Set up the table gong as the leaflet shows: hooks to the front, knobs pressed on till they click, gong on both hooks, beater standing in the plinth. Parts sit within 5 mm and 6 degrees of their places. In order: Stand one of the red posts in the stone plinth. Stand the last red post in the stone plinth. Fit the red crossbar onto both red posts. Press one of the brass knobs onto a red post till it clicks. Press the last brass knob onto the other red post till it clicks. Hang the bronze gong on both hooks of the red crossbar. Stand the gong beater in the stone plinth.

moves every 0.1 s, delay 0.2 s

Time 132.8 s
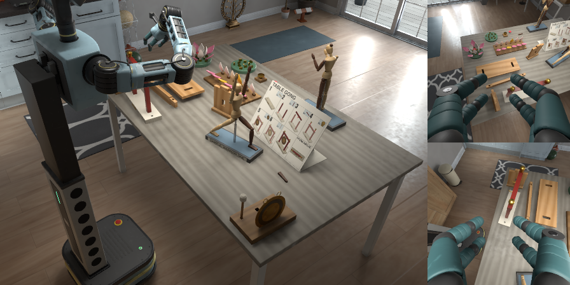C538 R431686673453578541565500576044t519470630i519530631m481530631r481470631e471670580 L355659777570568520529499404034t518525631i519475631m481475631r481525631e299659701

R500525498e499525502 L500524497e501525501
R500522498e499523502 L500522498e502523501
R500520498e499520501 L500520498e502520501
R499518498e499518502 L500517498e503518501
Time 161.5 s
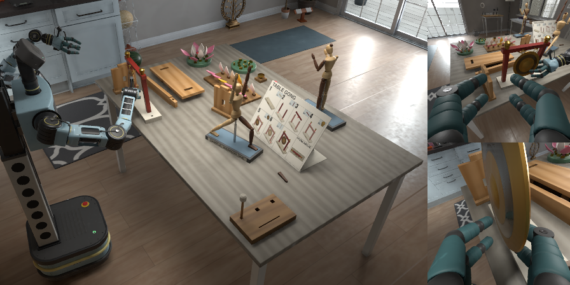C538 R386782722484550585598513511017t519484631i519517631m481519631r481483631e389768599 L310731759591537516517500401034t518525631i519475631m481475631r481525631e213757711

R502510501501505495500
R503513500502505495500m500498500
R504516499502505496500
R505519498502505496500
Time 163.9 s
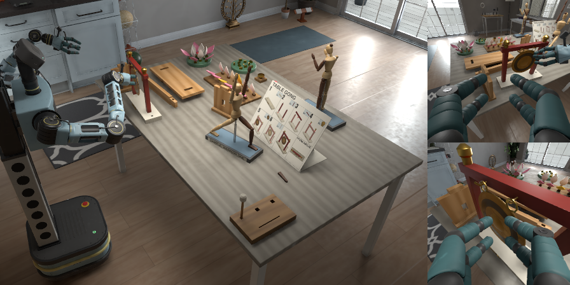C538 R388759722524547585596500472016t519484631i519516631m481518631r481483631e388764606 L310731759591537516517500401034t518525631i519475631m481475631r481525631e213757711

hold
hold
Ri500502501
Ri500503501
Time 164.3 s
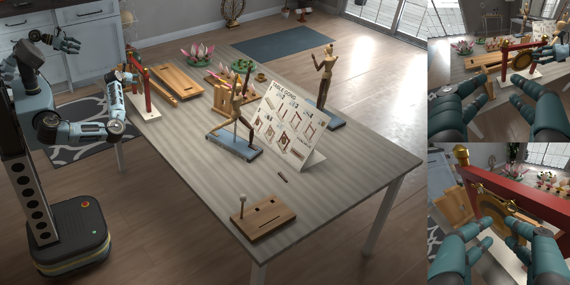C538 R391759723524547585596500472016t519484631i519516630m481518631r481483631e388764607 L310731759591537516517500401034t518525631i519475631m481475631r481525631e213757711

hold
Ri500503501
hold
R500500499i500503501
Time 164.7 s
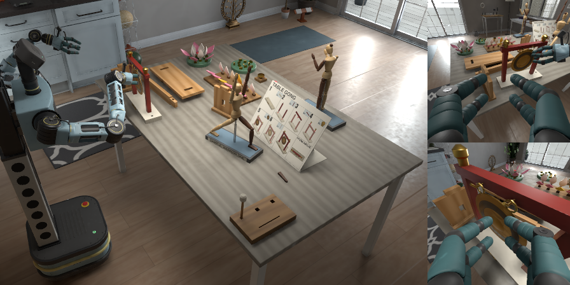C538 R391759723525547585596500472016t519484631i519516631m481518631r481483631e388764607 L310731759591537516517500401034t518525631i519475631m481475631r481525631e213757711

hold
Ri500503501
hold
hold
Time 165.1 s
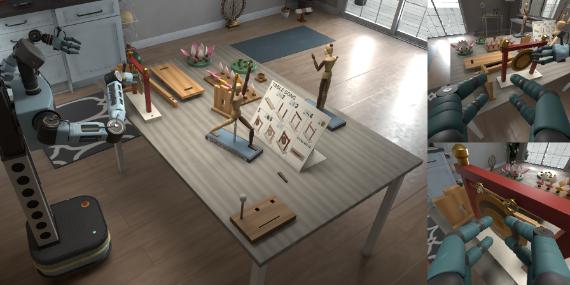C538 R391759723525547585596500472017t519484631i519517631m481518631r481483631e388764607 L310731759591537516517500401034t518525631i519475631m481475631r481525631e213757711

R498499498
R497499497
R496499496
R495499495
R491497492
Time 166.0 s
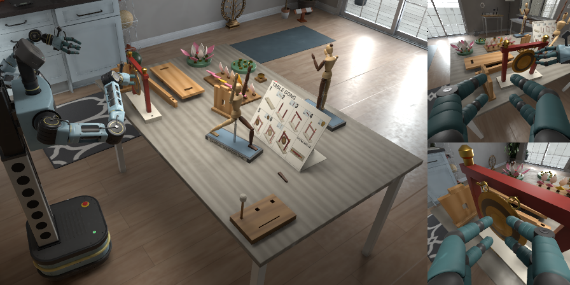C538 R387758720525547585596500472019t519484631i519519632m481518631r481483631e388764606 L310731759591537516517500401034t518525631i519475631m481475631r481525631e213757711

R479488477500500500500
R487493487
R494496494
hold
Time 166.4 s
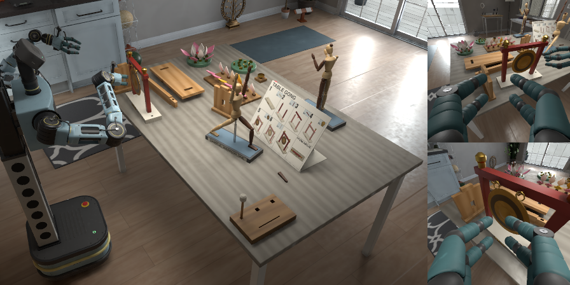C538 R379753711525546585596500472017t519484631i519517631m481518631r481483631e389765602 L310731758591537516517500401034t518525631i519475631m481475631r481525631e213757711

hold
hold
hold
R505499488499501501500t500493500i500507500m500506500r500493500
R512498477497503501500t500485500i500514500m500513500r500486500
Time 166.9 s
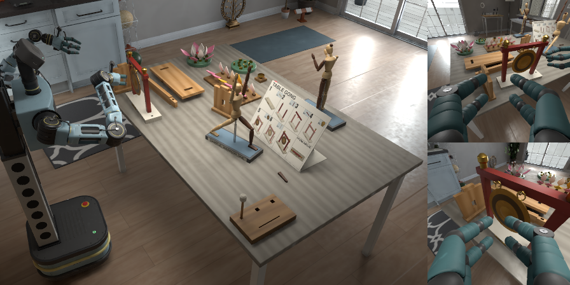C538 R378753711525547585596500472017t519484631i519517631m481518631r481483631e390765602 L310731759591537516517500401034t518525631i519475631m481475631r481525631e213757711

R520497463494504502500i500513500
R525496454493505503500t500492500
R528496449491506504500m500504500
R529496446491506504500e507495465
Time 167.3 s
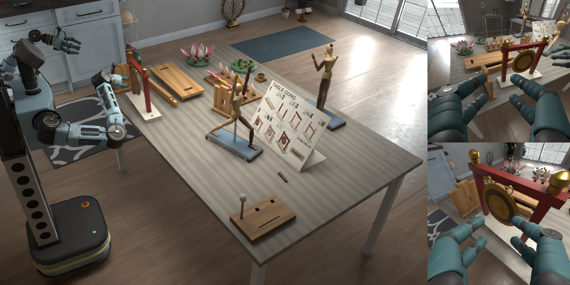C538 R383753702527551582595500469042t519470631i519528631m481528631r481471631e391764597 L310731759591537516517500401034t518525631i519475631m481475631r481525631e213757711

R530496446491506504500
R530496445490506504500
R531496445490507504500
R531496445490507504500
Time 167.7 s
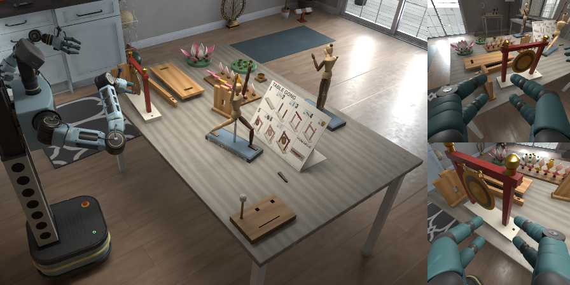C538 R393751683529560574593501462045t519469631i519531631m481531631r481469631e394763584 L310731759591537516517500401034t518525631i519475631m481475631r481525631e213757711

R529496448491506503500
R526496452492505503500
R521497461493504502500
R516498471495504502500
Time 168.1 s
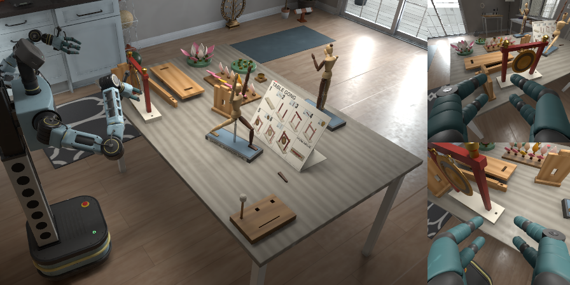C538 R404750664532569565589501455045t519469631i519531631m481531631r481469631e395760570 L310731759591537516517500401034t518525631i519475631m481475631r481525631e213757711

R509499483
hold
R500499497499500500500
R499499499
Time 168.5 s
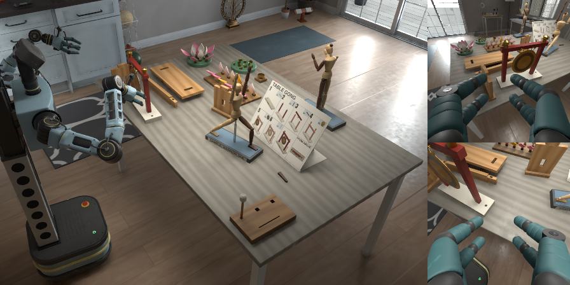C538 R409750655533573560588500452045t519469631i519531631m481531631r481469631e394758563 L311731758591537516517500401034t518525631i519475631m481475631r481525631e213757711

hold
hold
hold
B502496500
B506486500
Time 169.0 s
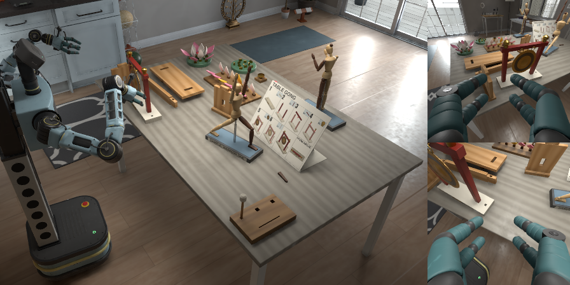C538 R409750655533574559588500452045t519469631i519531631m481531631r481469631e394757563 L310731759591537516517500401034t518525631i519475631m481475631r481525631e213757711

B513472501
B518460502
B522452502
B523450501
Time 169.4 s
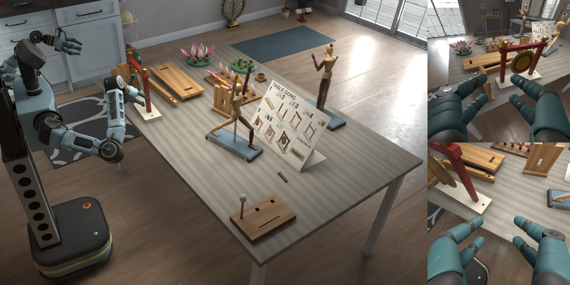C538 R413749652533574559588499452045t519469631i519531631m481531631r481469631e399757558 L314731755592537516517499401034t518525631i519475631m481475631r481525631e218757707

B522453501
B518461501
B512473501
B506487500
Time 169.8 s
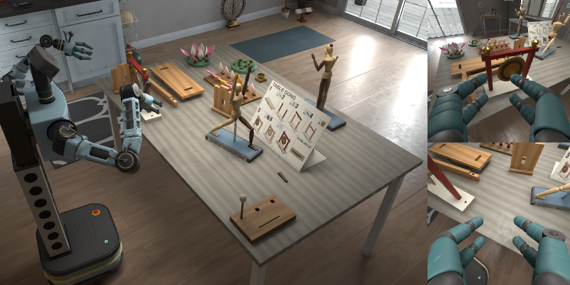C538 R433750637532573560588500452045t519469631i519531631m481531631r481469631e417757545 L334731740591538516517500402034t518525631i519475631m481475631r481525631e236757693

hold
hold
hold
hold
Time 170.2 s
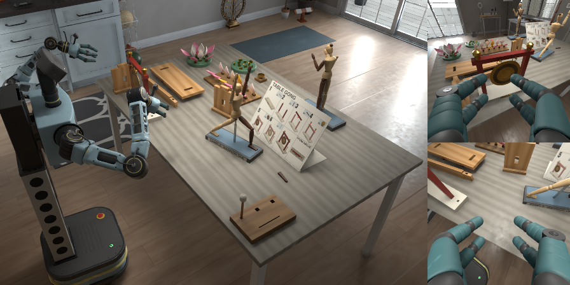C538 R439750632532573560588500453045t519469631i519531631m481531631r481469631e424757540 L340730735591537516518500402034t518525631i519475631m481475631r481525631e242757687

hold
hold
hold
hold
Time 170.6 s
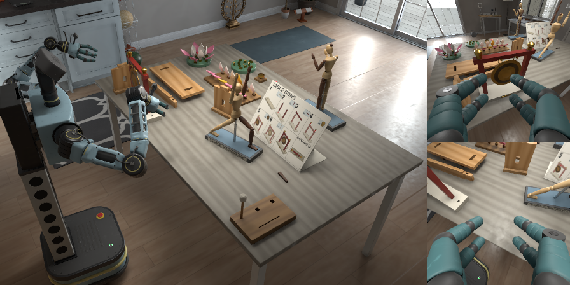C538 R439750632532574560588500452045t519469631i519531631m481531631r481469631e424757540 L339731735591538516517500402034t518525631i519475631m481475631r481525631e242757688

hold
hold
R498494487501501499500
R496487474502502497500
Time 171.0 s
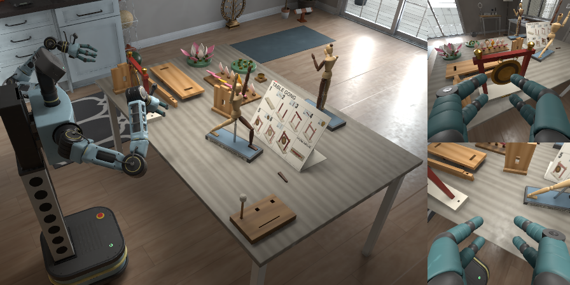C538 R439750632532573560588500453045t519469631i519531631m481531631r481469631e424757540 L339731735591537516517500402034t518525631i519475631m481475631r481525631e242757688

R496482458504503496500
R499480448504505495500
R506483440504507495500
R512489439504509495500
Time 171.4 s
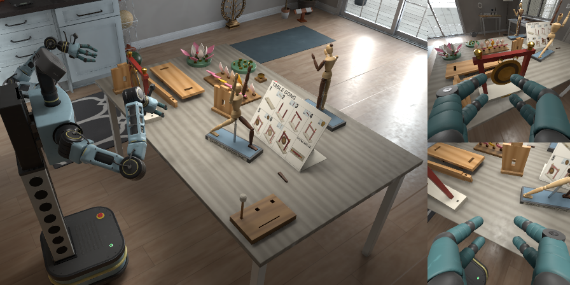C538 R438746625536571561587498451045t519469631i519531631m481531631r481469631e422756533 L339731736591537516517500402034t518525631i519475631m481475631r481525631e242757688

R515496448503509495500
R516500459502508496500
R516503466502507497500e462484461
R518505469502507497500e468494472
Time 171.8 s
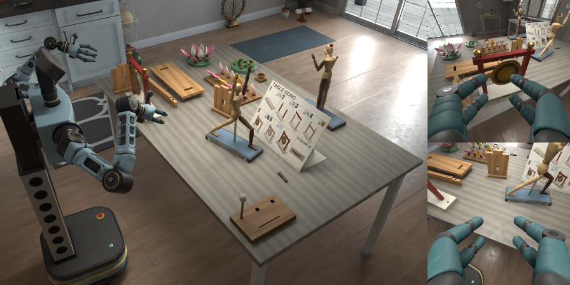C538 R442742605546565561582496442045t519469631i519531631m481531631r481469631e410753512 L339731735591537516517500402034t518525631i519475631m481475631r481525631e242757688

R524509466501509497500e482523489
R531513461502511497500e490547503
R538518455502514497500
R541521452502515497500e484547505
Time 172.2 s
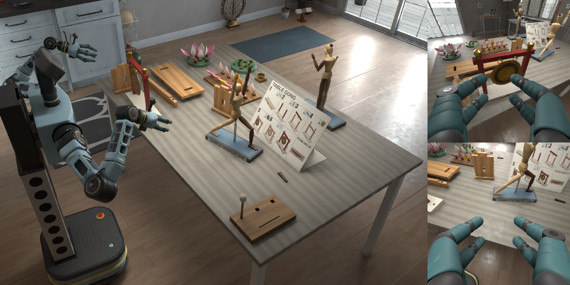C538 R448743593554561558576494435045t519469631i519531631m481531631r481469631e400753502 L339731735591537516517500402034t518525631i519475631m481475631r481525631e242757688

R541521451502515497500e482537504
R540520451502515497500
R540520451502516497500
R541521452502516497500
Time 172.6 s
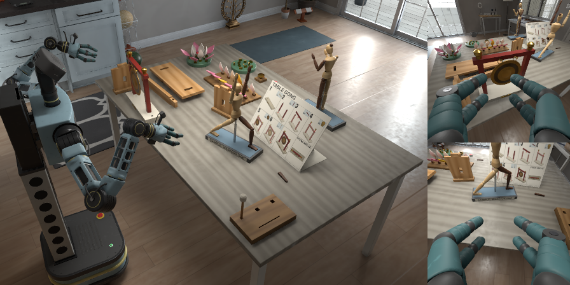C538 R463749577564557551565494424046t519469631i519531631m481531631r481469631e395770504 L339731735591537516517500402034t518525631i519475631m481475631r481525631e242757688

R541521452502515497500
R541521452502515496500
R541521453503515496500
R541521453503515496500
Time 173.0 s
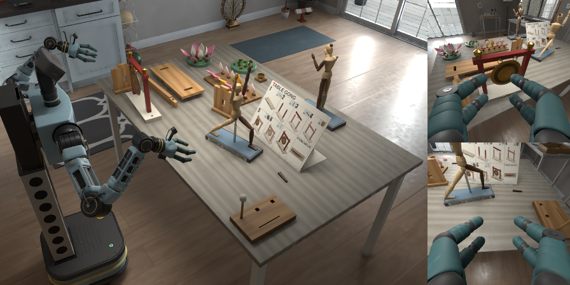C538 R477756560574553540550495414046t519469631i519531631m481531631r481469631e390778505 L339731735591537516517500402034t518525631i519475631m481475631r481525631e242757687

R541521453503515497500
R541521453502515497500
R541521454502515496500e507504507
R541520454502515496500
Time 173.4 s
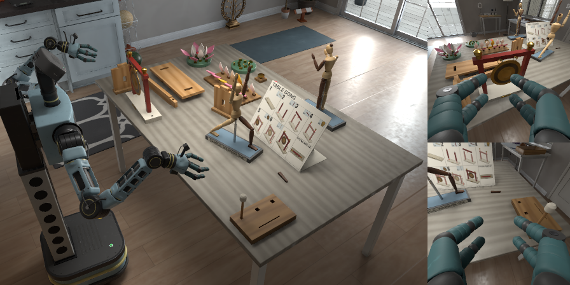C538 R493763542583549528534496406046t519469631i519531631m481531631r481469631e388780506 L339731735591537516517500402034t518525631i519475631m481475631r481525631e242757687

R539520456503515496500
R536518459503514497500
R529515468502511497500
R521511477501508498500
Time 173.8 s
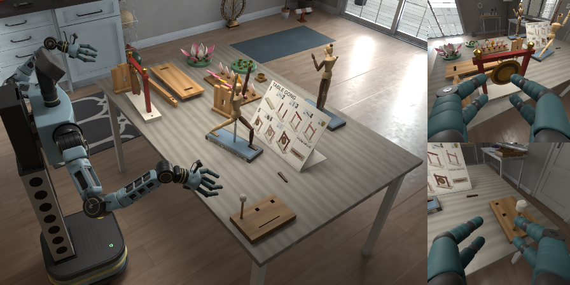C538 R507770525588545515517498402046t519469631i519531631m481531631r481469631e392780508 L339731735591537516517500402034t518525631i519475631m481475631r481525631e242757688

R512506487
R505503495
hold
hold
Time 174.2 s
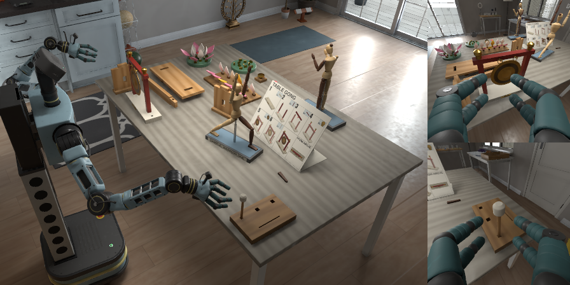C538 R516774515590542506507500400046t519469631i519531631m481531631r481469631e395779509 L339731735591537516517500402034t518525631i519475631m481475631r481525631e242757688

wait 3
R499499501
R499499502
hold
hold
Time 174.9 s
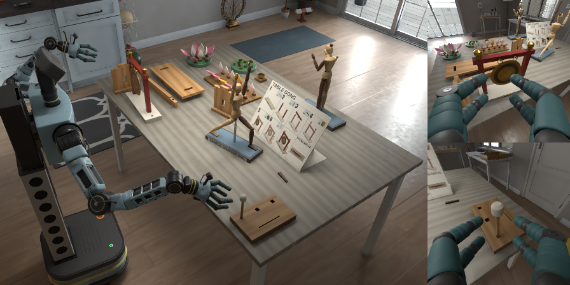C538 R517775515591542506506500400046t519469631i519531631m481531631r481469631e395779509 L339731735591537516517500402034t518525631i519475631m481475631r481525631e242757688

hold
R509504501i500499500m500499500r500501500
R519508502t500504499i500494499m500494499r500506499
R526510502t500504500i500496500m500496500r500504500e520494514
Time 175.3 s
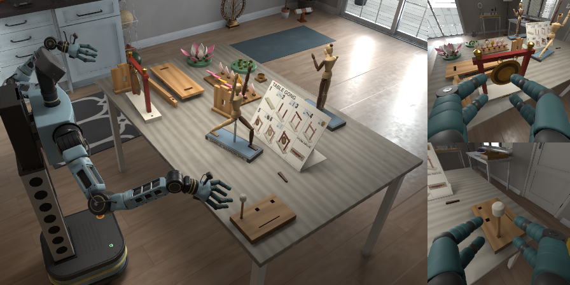C538 R517775516591542506506500400046t519469631i519531631m481531631r481469631e395779510 L339731735591537516517500402034t518525631i519475631m481475631r481525631e242757688

R526510502t500503500i500496500m500496500r500504500
R523509502t500501501i500500501m500500501r500501501
R519508501t500502500i500495500m500496500r500505500
R511504501t500500501i500501500m500501500r500499500
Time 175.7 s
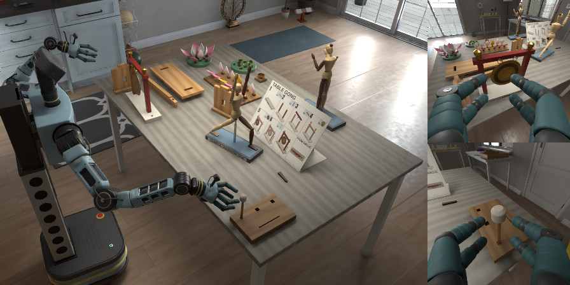C538 R525778516590542506506500400038t519472630i519527631m481527630r481473631e401777514 L339731735591537516518500402034t518525631i519475631m481475631r481525631e242757688

R505501500i500501500m500501500r500499500
R500500500
Rt500506500i500495500m500496500r500505500
Ri500495500r500505500
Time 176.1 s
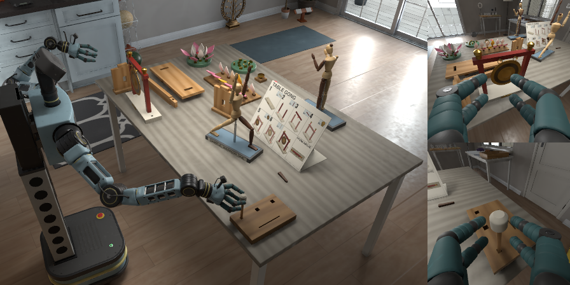C538 R530780517590542506506500400037t519473631i519526631m481526631r481474631e406775517 L339731735591538516518500402034t518525631i519475631m481475631r481525631e242757688

Rt500506499i500495500m500496500r500505500
Rt500504499i500496500m500496500r500504500
Rm500498500r500502500
Rt500505499i500493498m500494498r500506498
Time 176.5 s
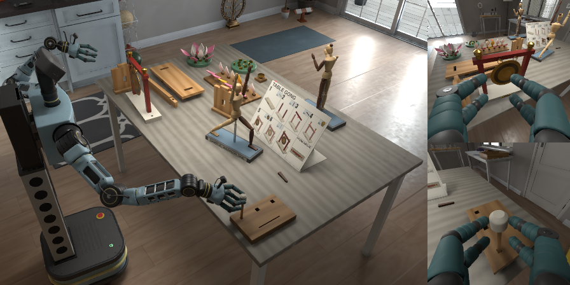C538 R530780517591542506506500400027t519478631i519522631m481523631r481478631e406775517 L339731735591538516518500402034t518525631i519475631m481475631r481525631e242757688

Rt500508498i500488496m500490497r500511496
Rt500508497i500487495m500489496r500511496
Rt500509497i500486495m500491497r500509497
Ri500487496m500495499
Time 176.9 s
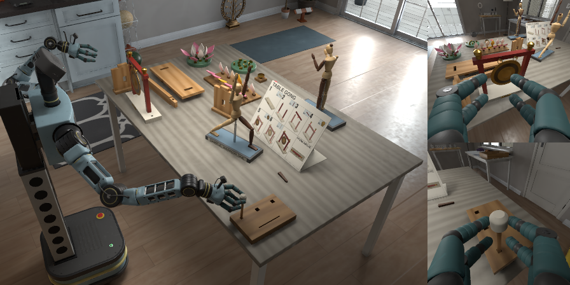C538 R530780517591542506506500400023t519481631i519520631m481517629r481484629e406775517 L339731735591538516517500402034t518525631i519475631m481475631r481525631e242757688

hold
Rt500508498m500500501r500500501
Rt500507498i500490497m500502501r500497501
Rt500505499i500492498m500505502r500495502
Rt500504499i500494499m500506502r500494502
Rt500503500i500495499m500506502r500494502
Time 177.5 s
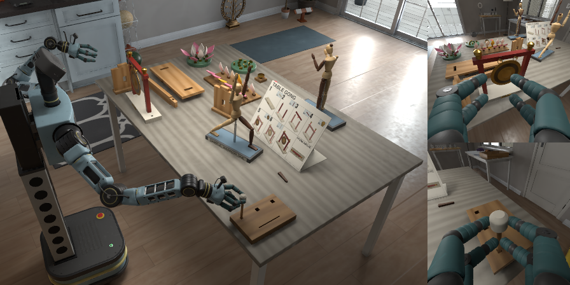C538 R530780517591542506506500400022t519481631i519520631m481509628r481492627e406775517 L339731735591538516517500402034t518525631i519475631m481475631r481525631e242757688

Ri500495499m500505501
R499499499m500503501
Rt500503499i500495499
Ri500496499m500502500r500498501
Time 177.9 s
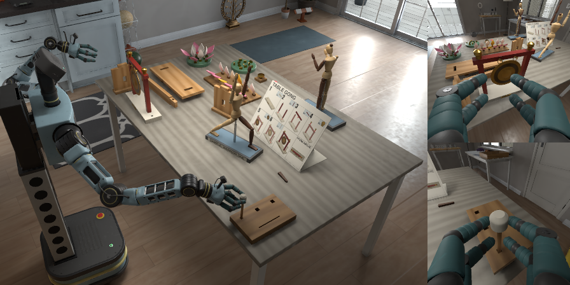C538 R530780517591542506506500400024t519481631i519521631m481516630r481486629e406775517 L339731735591537516517500402034t518525631i519475631m481475631r481525631e242757688

Rt500502499i500497499m500502500r500498501
hold
Rt500503499i500494498m500499500r500501500
R499493500t500507498i500489497m500493498r500506498
R499483500t500509497i500486495m500490497r500509496
